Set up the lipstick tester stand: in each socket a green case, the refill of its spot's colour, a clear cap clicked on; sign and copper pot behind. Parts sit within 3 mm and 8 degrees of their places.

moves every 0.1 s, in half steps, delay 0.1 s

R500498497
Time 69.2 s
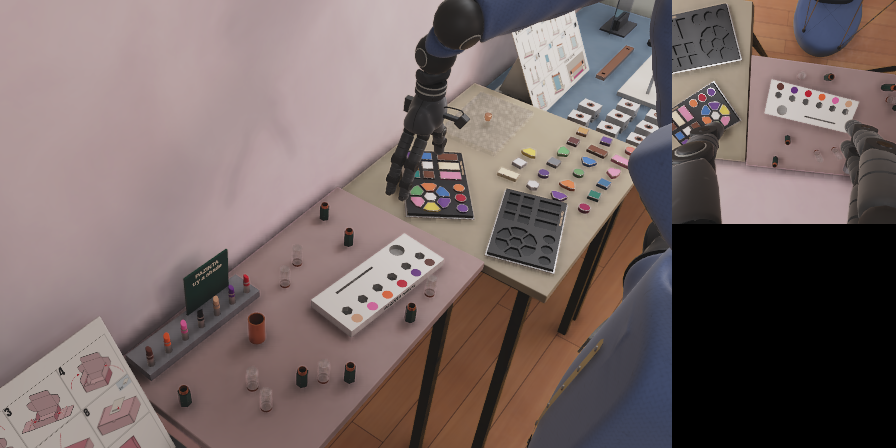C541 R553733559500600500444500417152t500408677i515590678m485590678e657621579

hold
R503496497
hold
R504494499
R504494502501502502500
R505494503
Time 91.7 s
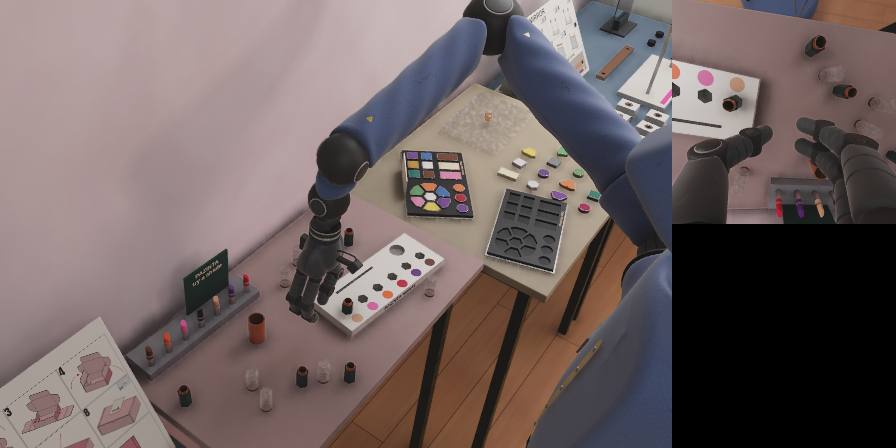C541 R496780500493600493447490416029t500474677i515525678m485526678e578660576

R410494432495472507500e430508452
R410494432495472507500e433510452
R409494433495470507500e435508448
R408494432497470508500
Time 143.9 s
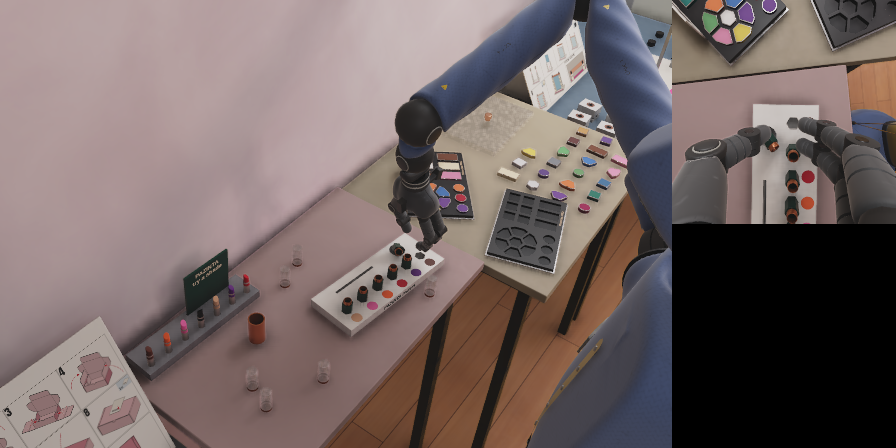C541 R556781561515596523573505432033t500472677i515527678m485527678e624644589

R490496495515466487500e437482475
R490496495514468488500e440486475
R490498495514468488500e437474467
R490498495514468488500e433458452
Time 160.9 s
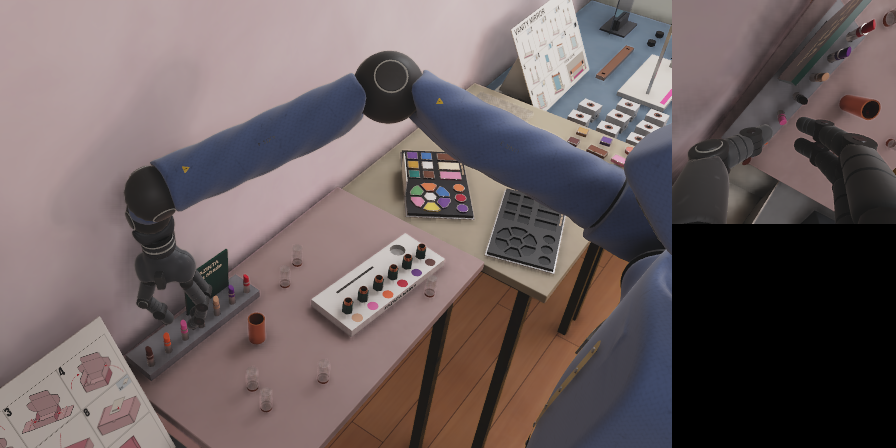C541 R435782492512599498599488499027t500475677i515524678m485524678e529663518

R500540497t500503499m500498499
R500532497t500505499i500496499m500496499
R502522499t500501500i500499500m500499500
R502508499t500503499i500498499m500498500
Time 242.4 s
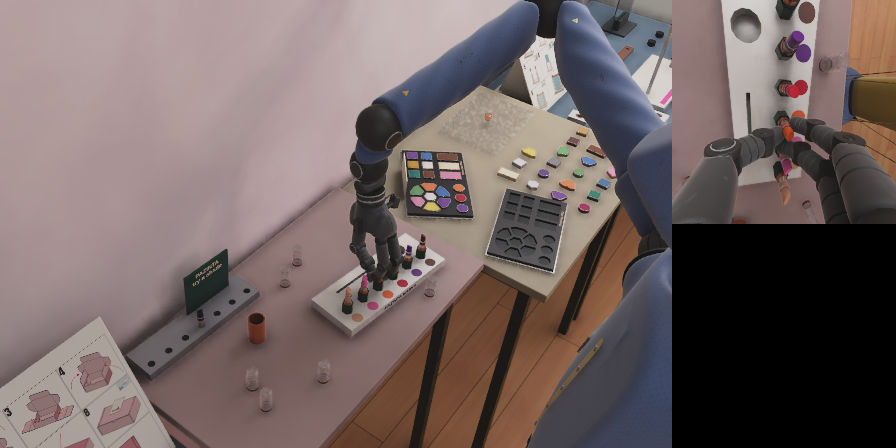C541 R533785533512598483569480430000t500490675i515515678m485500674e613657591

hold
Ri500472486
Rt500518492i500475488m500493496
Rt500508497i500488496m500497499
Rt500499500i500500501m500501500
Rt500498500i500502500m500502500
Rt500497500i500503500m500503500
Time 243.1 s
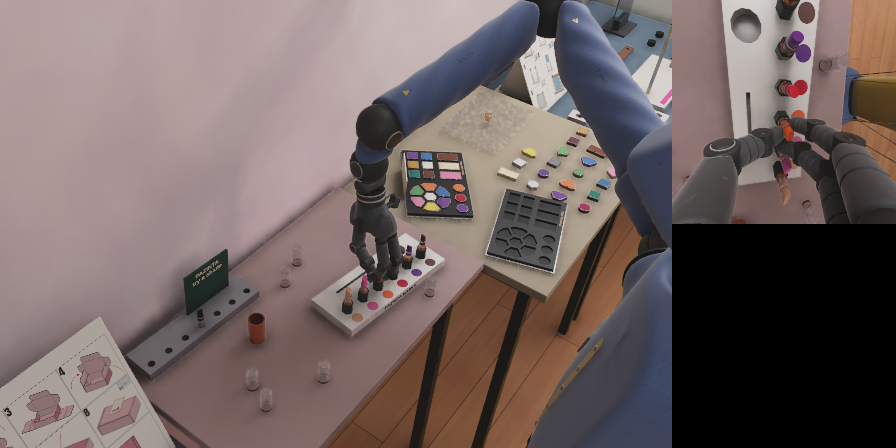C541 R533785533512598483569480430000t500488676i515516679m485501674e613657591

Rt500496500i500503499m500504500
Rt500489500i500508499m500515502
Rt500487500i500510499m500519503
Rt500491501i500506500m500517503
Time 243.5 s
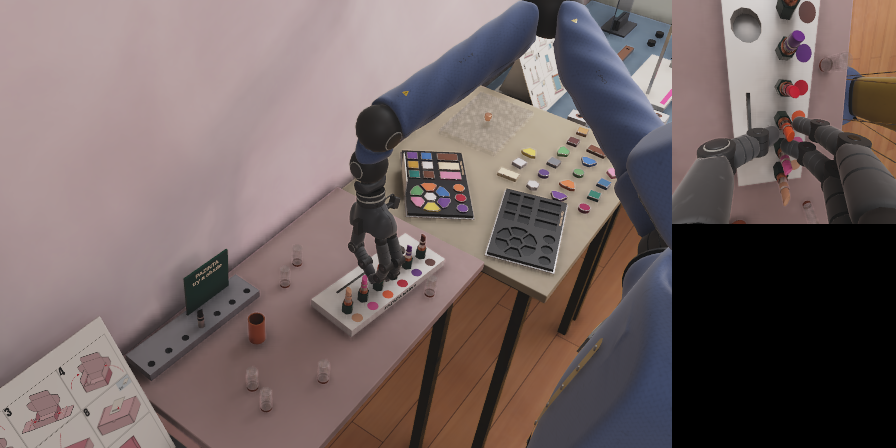C541 R533786533512598483569480430018t500478676i515524678m485513676e613657591

Ri500501500m500511502
Ri500499500
R502484499t500499500
R500464497
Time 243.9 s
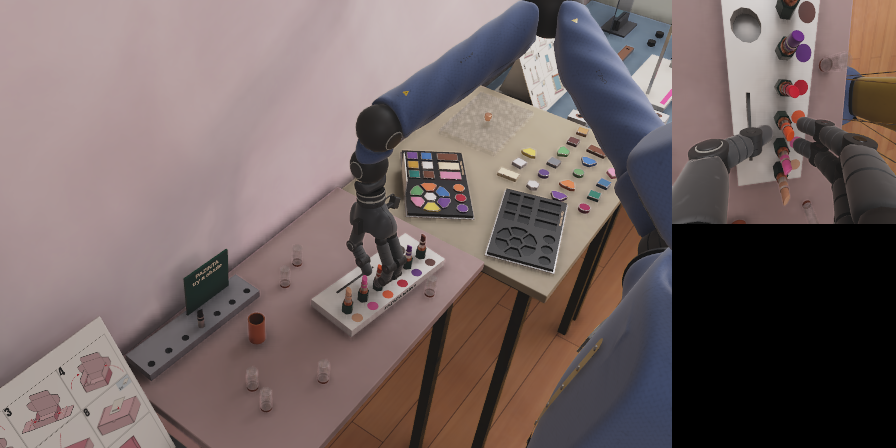C541 R533785533512598483569480430028t500474677i515525678m485524678e613656591

R495442488500498500500
R486428475500494500500m500501500
R467444449501490502500e466464476
R446474425503486503500e428476464
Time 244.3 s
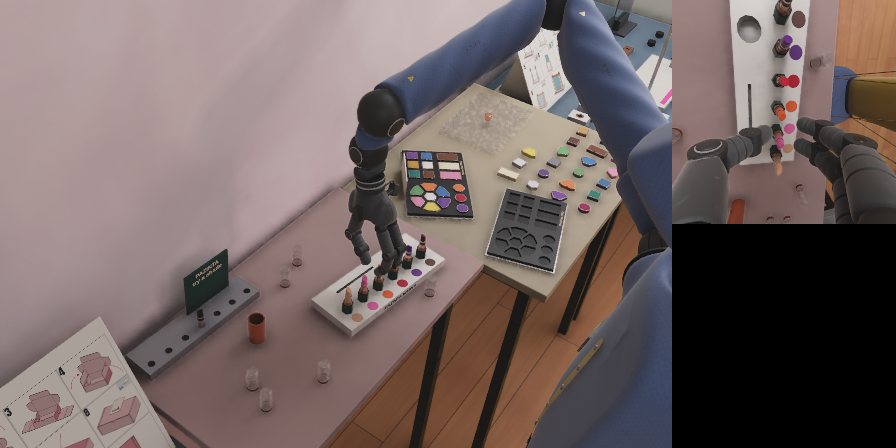C541 R530772528511598484572481433029t500473677i515525678m485525678e611649588

R436498410503482503500e404488458
R432504405504480505500e401494455
R436502407504478507500e406496451
R439502407504476507500e411496447
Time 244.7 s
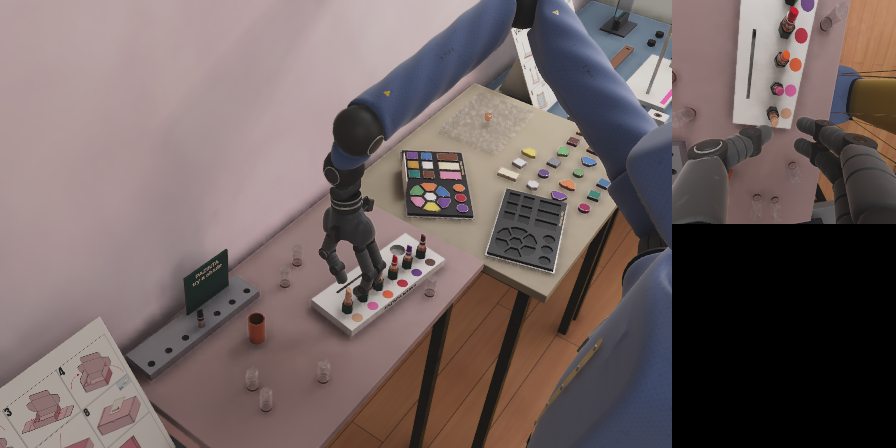C541 R516773509511599488581484443029t500473677i515525678m485525678e590646578

R436502407502476506500e409496443
R435504405502478506500e410498437
R434504407504478507500e414500436
R436504407504476507500e419500433
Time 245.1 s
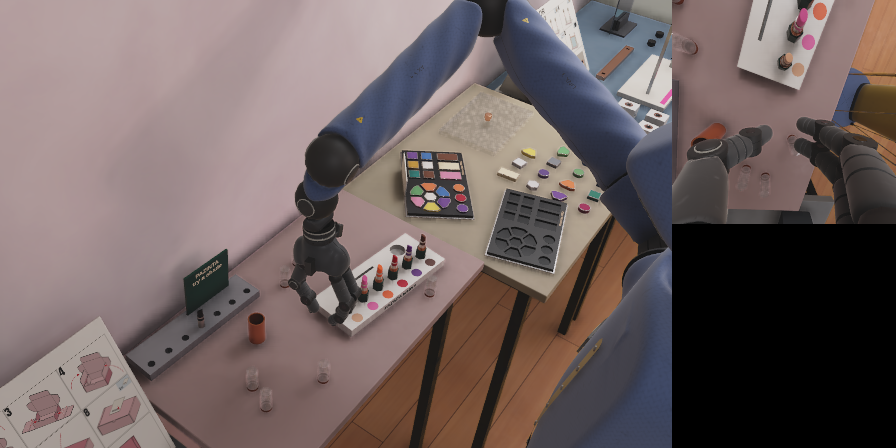C541 R502774490509599492590489458029t500473677i515525678m485525678e571645563

R436502407504476507500e421500428
R436502407504478507500e425500425
R436504407502480506500e427506423
R436508410502480506500e431508422
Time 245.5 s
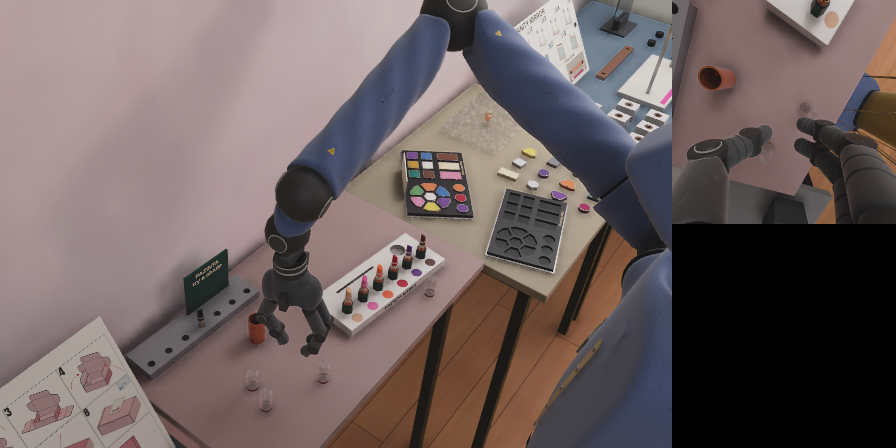C541 R489776471506600496596493473029t500473677i515525678m485525678e554644546

R444514422502482506500e440514433
R458524438501488504500e452518446
R475528461501492504500
R489524481
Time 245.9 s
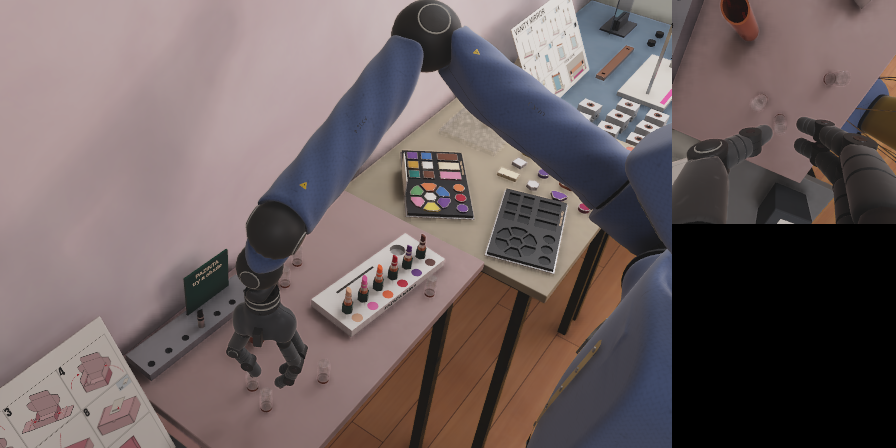C541 R480779459504600498598496482029t500473677i515525678m485525678e545646535

R498518494500498503500
R500512497
hold
hold
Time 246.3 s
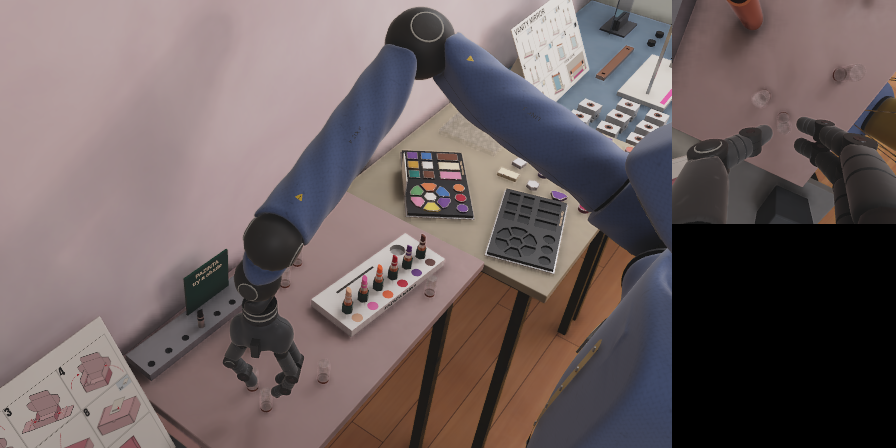C541 R479783457503600498599497484029t500473677i515525678m485525678e542649533

hold
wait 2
R500520497
R499538498
R499540498
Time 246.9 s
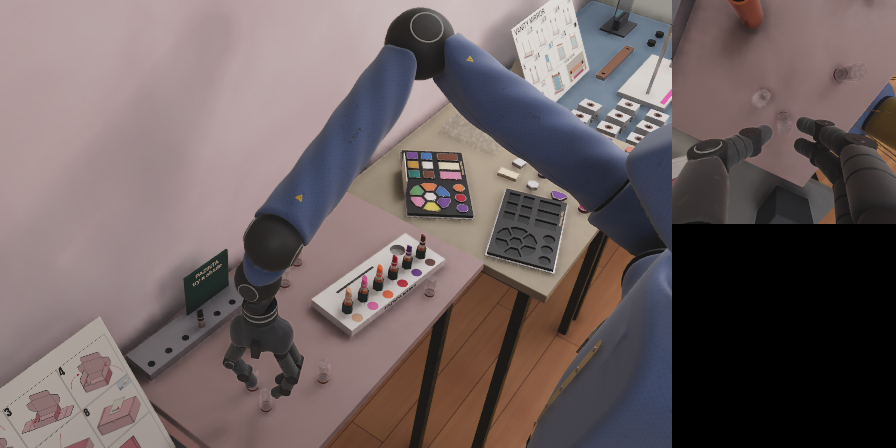C541 R479786457503600498599497484029t500473677i515525678m485525678e541652533

R499526498
R502514496
hold
R502498499
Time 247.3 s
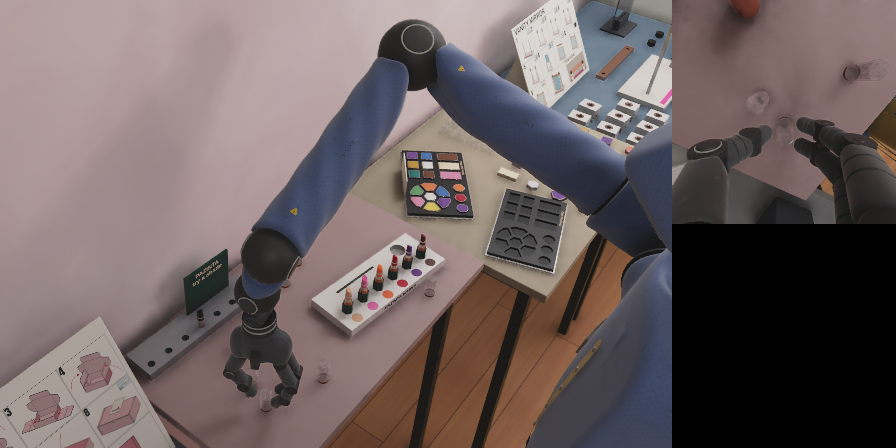C541 R479791457503600498599497484029t500473677i515525678m485525678e540655533

hold
hold
hold
R499498498
hold
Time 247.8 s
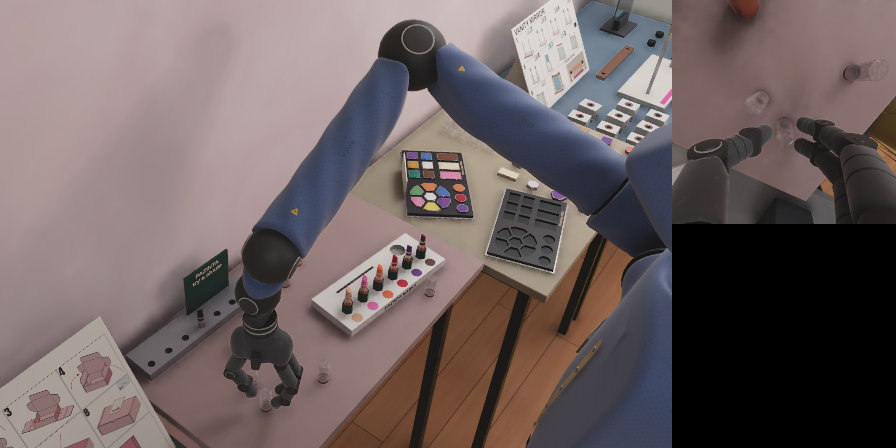C541 R479791457503600498599497483029t500473677i515525678m485525678e540655533

hold
hold
Rt500505500i500495500m500496500
hold
Rt500505500i500495500m500496500
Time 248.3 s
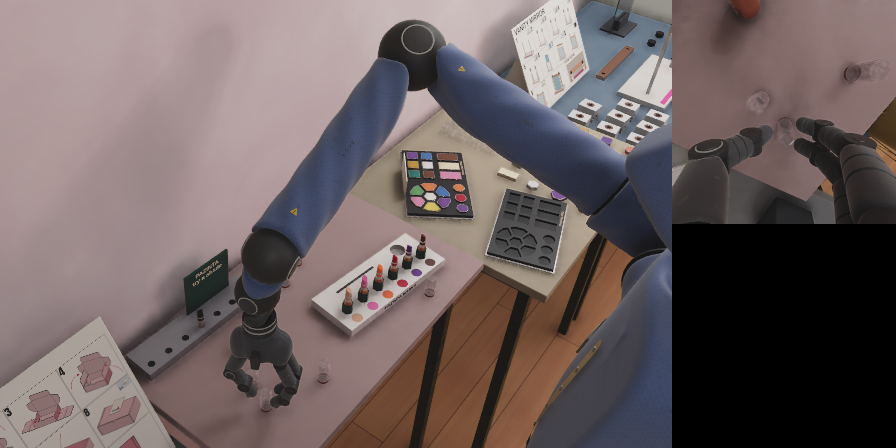C541 R478791458503600498599497483025t500476677i515523678m485523678e540655533

Rt500505500i500495500m500496500
Rt500505500i500495500m500496500
Rt500505500i500495500m500496500
Rt500502500i500495500m500501500
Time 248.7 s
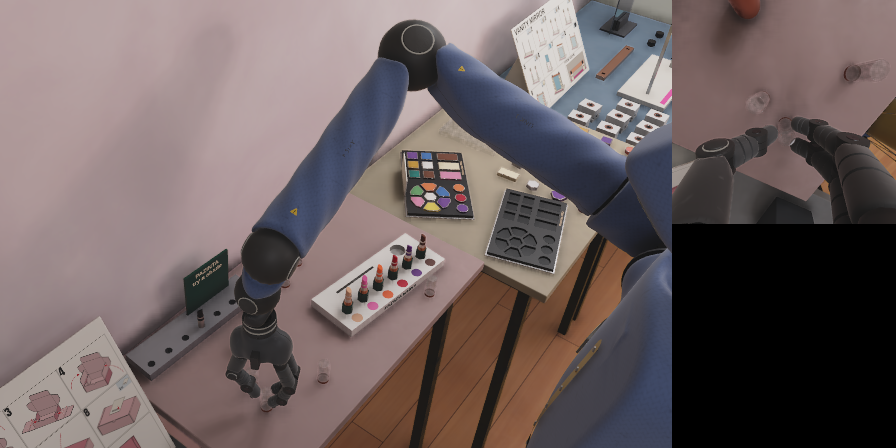C541 R478791458503600498599497483015t500481677i515518678m485519678e540655533

Rt500500499i500498500m500501500
Rt500510496i500493497m500493498
Rt500518492i500487494m500486495
R503488500t500513495i500491496m500490497
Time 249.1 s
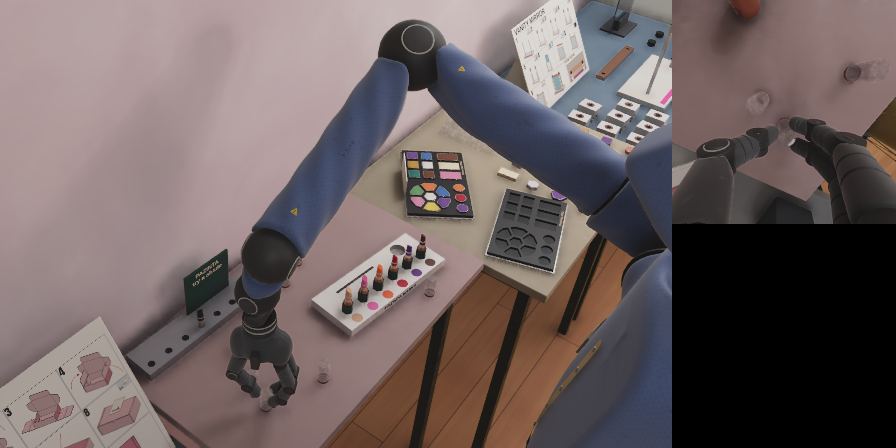C541 R478791458503600498599497483011t500483676i515515678m485518678e540655533

R507470505500502500500t500513495i500490496m500489496
R519454526500504500500t500515493i500488495m500487495
R537452553500508500500t500517493i500487495e549466548
R552454574500510500500m500486495
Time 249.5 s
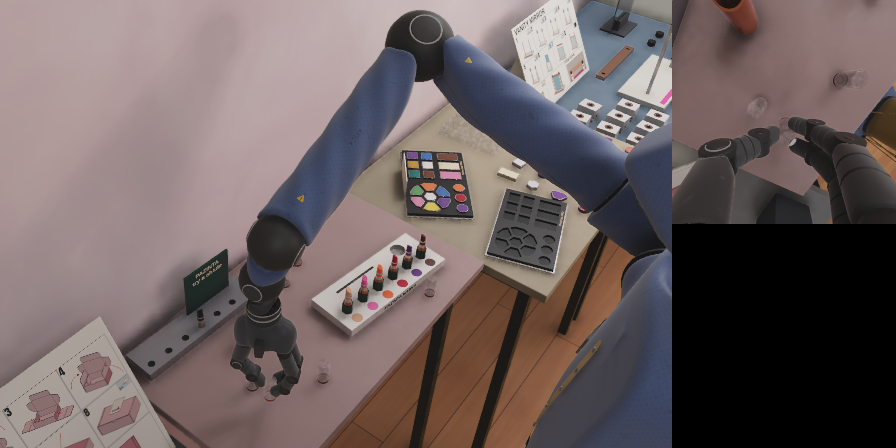C541 R482784464502600498598497480008t500485676i515513677m485518678e546649539

R559458584500512500500
R561462587499514498500t500517492i500488495m500485494
R561462587500516497500t500519491i500486494m500483493e582478572
R560462586502516499500t500521489i500484493m500481492e584476565
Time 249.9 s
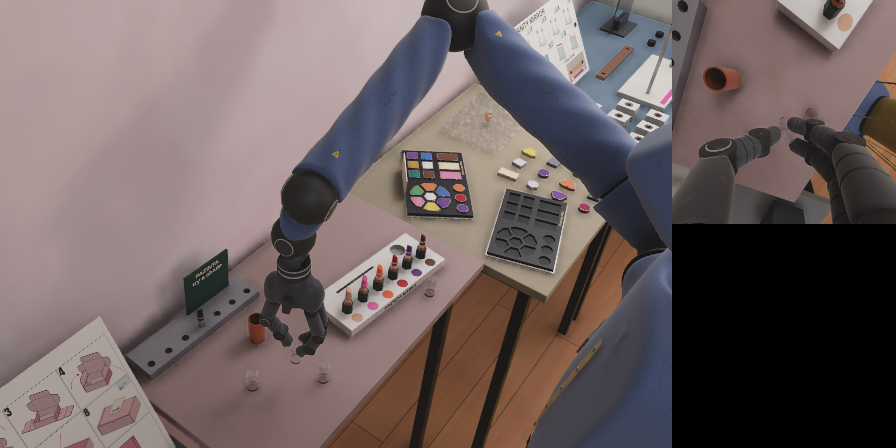C541 R495776482502600497596497471008t500485675i515513677m485518678e563644556

R560460586502514499500t500522489m500480492e587478562
R561462587502514499500t500520491i500485494m500481493e590482563
R560462588502514499500t500521490m500480492e593484557
R559464584500514497500t500522489i500484493m500479491e592488553
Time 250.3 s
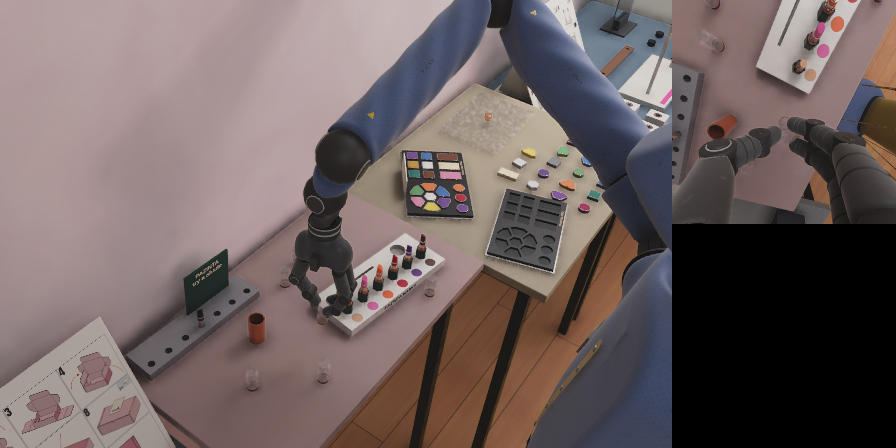C541 R506769499501600497593498462008t500486675i515513677m485518678e578640566

R555468580500512497500t500520491i500486494m500481492e587492547
R546480563502508499500t500522489i500484493m500480491e569498538
R531496542502506499500e543506526
R515510521e519512516
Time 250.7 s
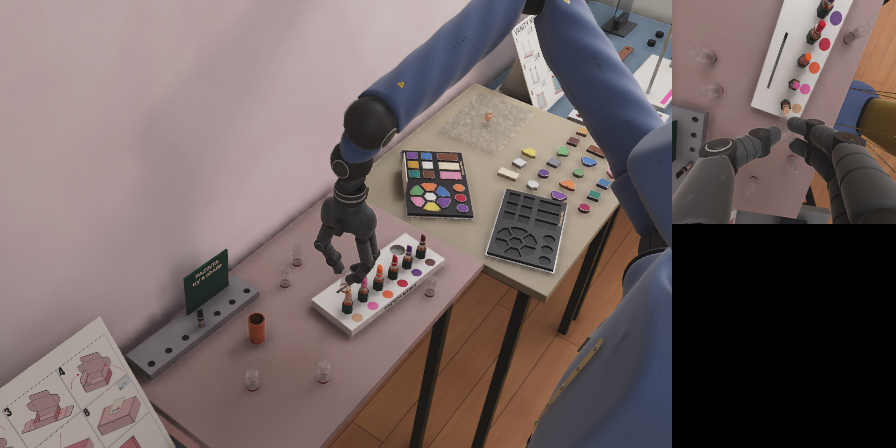C541 R516764514501600497589498455007t500486675i515513677m485518678e597638576

R506514508t500517492i500488495m500483493e504512507
R502510499t500515494i500490496m500485494
hold
hold
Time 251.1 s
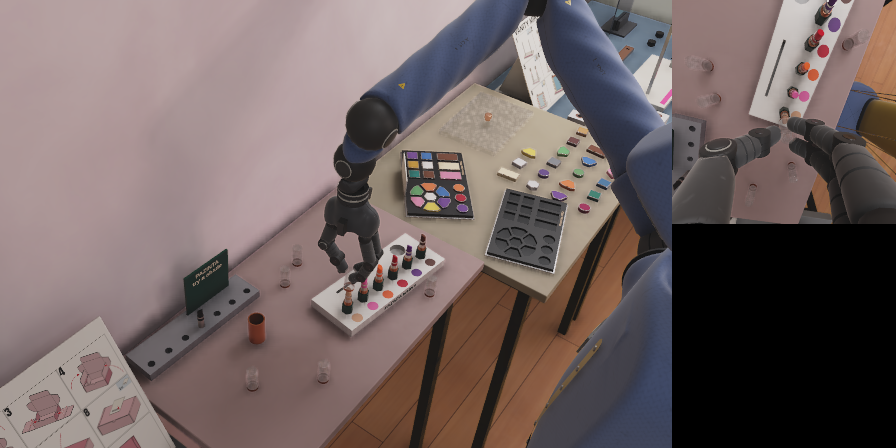C541 R517767517502600497589497454008t500485676i515513677m485518678e599639578

R502498499
hold
hold
hold
hold
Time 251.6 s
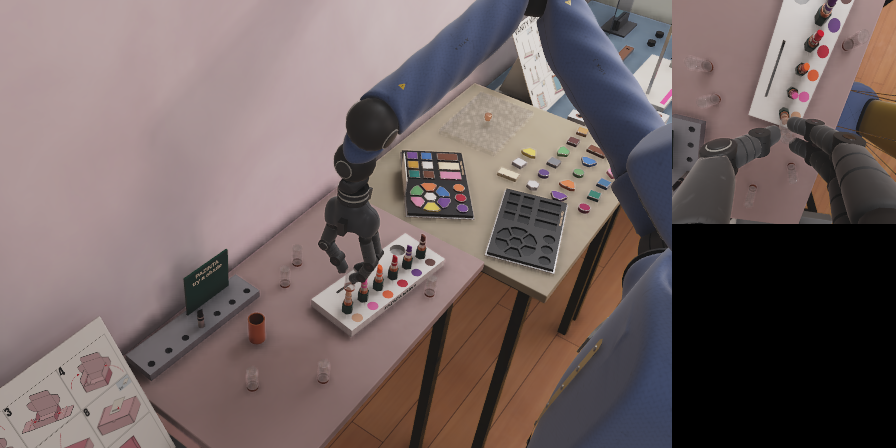C541 R517767517502600497589497454008t500485676i515513677m485518678e599639578

hold
R499512496
R497528497500500497500
R497538497
R497534497
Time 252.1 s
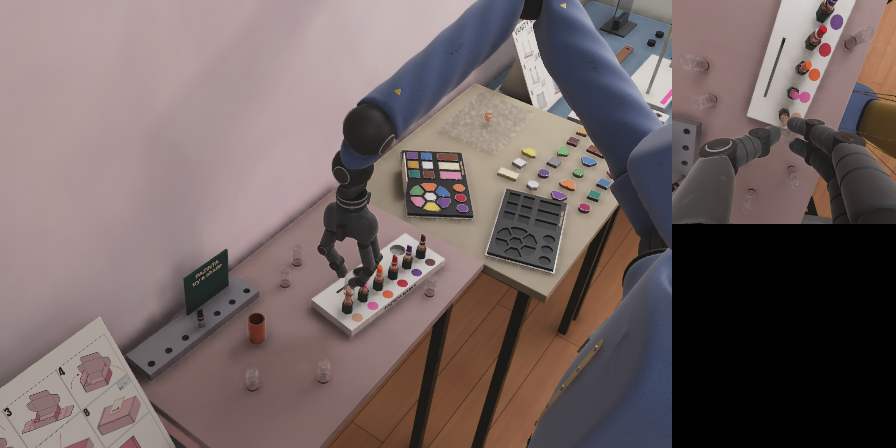C541 R517772517503600497589495454008t500485676i515513677m485518678e595642578

R500526497
R502514499500504500500
R502506499500518500500e502508506
R502502499500532500500
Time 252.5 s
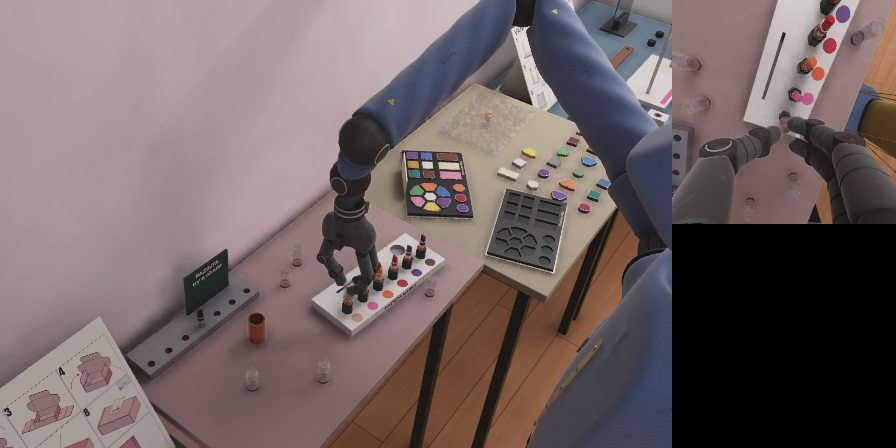C541 R517776517504600497586495450008t500485676i515513677m485518678e594645579

R502500499500538500500
R502500499500540500500t500518492i500488496m500483493
R502498499501542502500t500520490i500486494m500481492
R503498497501542502500t500522489i500484494m500479491
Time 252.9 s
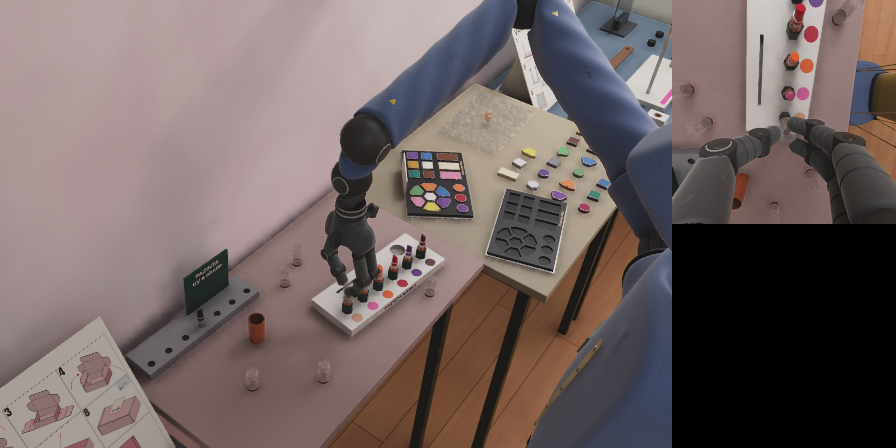C541 R517777517502600496568496427008t500485676i515513677m485518678e596648581

R503500497500540500500i500484493e508510509
R502500499500536500500
R500500497500524500500
hold
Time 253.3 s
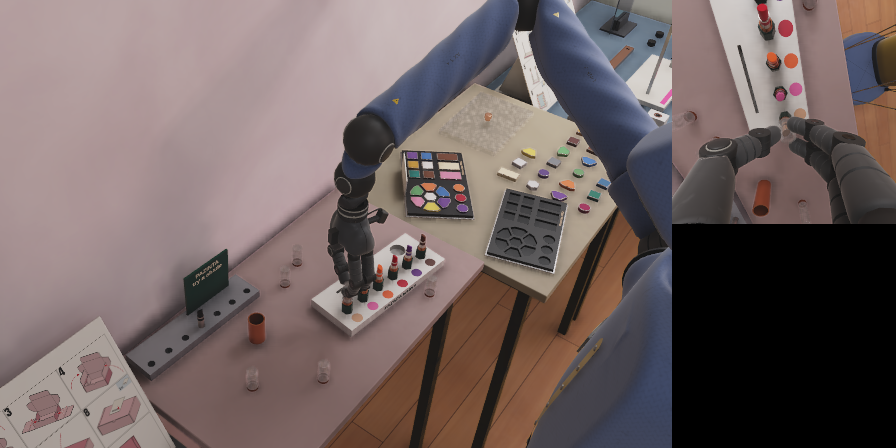C541 R517777517501600496548496412007t500485676i515513677m485518678e597649582

Rt500520490i500486494m500481491
Rt500515493i500491496m500485493
hold
R500500497
